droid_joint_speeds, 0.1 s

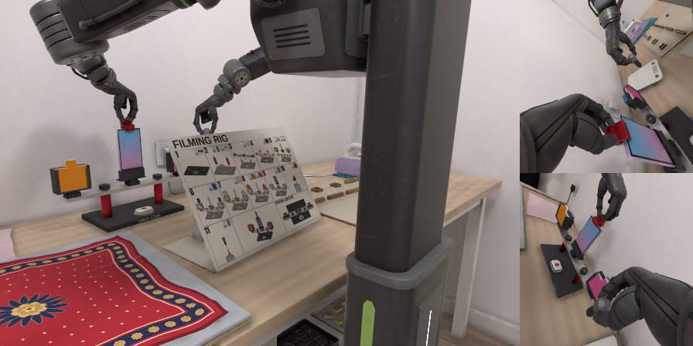R joints 92 38 -116 98 57 -35 49, 563 -99 246, 0 0 -100, 85 53 0, 18, tips 13 22 105, 20 53 106, 5 54 105, -8 35 50, -18 34 45. L joints 69 31 -70 64 100 -52 -60, 657 115 289, 25 -8 -97, -24 96 -14, 9, tips 13 -28 104, 20 -50 105, 5 -50 105, -8 -36 48, -18 -35 44. Torso joints 874. Base. Camera -315 567 356, 68 -70 -22, -72 -70 1

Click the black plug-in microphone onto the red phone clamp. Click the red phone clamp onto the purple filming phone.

[0.00, 0.00, 0.00, 0.01, -0.01, -0.01, 0.01, 0.96, 0.000, 0.000, 0.000, 0.000, 0.000, 0.000, 0.000, 0.000, 0.000, 0.000, 0.000, 0.000, 0.000, 0.000, 0.000, 0.26, -0.50, -0.07, -0.94, 0.12, -0.68, -0.07, 1.00, 0.000, 0.000, 0.000, 0.000, 0.000, 0.000, 0.000, 0.000, 0.000, 0.000, 0.000, 0.000, 0.000, 0.000, 0.000, 0.000, 0.000, 0.000, 0.00]
